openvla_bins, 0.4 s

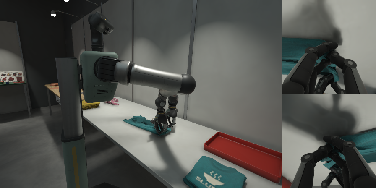R 151 278 1003, 7 95 31, -67 -19 72, 0, tips 0 -1 143, 23 -4 143, 0 16 148, -23 -3 145. L 231 259 1090, -8 98 18, 67 18 -72, 0, tips 0 1 143, 23 10 141, 0 -14 148, -23 8 142. Base. Camera 533, 1 -98 -22

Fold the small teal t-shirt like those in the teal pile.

126 112 127 125 128 126 0 128 128 128 128 128 128 128 128 128 128 128 128 126 113 127 126 129 127 0 128 128 128 128 128 128 128 128 128 128 128 128 128 128 128
